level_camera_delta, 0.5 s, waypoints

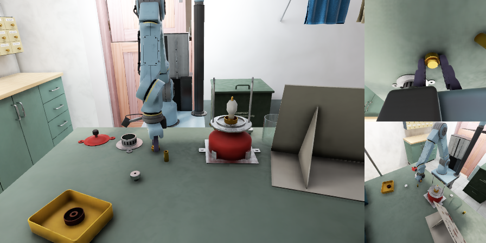R -106 386 729, 0 100 -1, 24 -1 -97, 26. Base. Camera 405, -1 39 92, 100 3 0

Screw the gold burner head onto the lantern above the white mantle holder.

R576318492499456500491 B500500500
